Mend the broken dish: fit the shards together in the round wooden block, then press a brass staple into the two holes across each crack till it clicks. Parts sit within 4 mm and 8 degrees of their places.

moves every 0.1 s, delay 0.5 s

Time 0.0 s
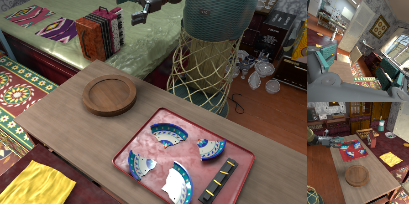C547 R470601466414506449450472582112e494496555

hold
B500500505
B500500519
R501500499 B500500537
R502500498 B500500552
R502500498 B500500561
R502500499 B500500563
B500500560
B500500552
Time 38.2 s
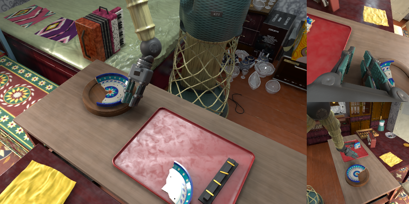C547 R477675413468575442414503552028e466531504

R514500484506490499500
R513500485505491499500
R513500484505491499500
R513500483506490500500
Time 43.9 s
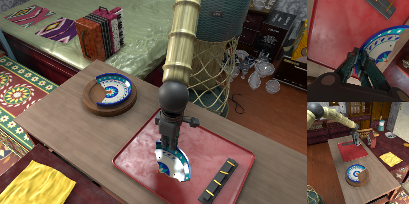C547 R509672365501600499464499407009e527551467

R481499516500482500500e474490510
R482499516500483500500
R482499516500483499500
R482499516500482499500
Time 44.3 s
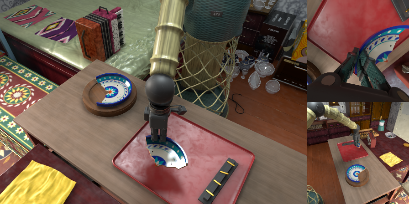C547 R501672372501600499492500400009e518546470

R481498516500482500500
R482498516500482500500
R483499515500482500500
R483499515500482500500
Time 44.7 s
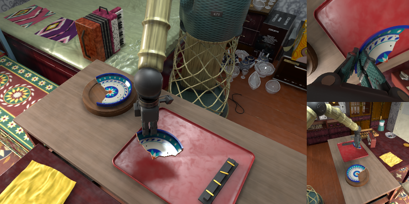C547 R492672379501600500519500402009e507542475

R482499515500482500500
R482499516500482499500
R482499516500483499500
R482499515500483500500
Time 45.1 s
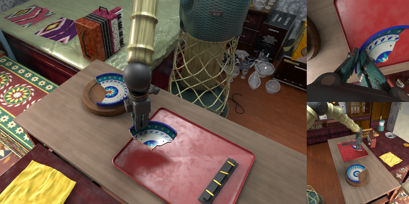C547 R484671386501600500545500411009e498539479

R482499515500482500500
R482498515500482500500
R482498516501482499500
R482499516501482499500e474500515
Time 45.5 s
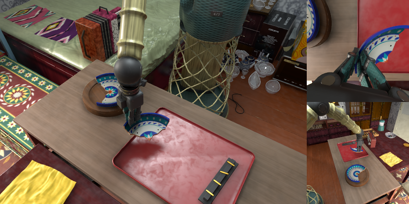C547 R476672393501600500568500427009e488537485

R482500516500482500500e474500516
R481499516500482500500
R481498516500482500500
R482499516500483499500
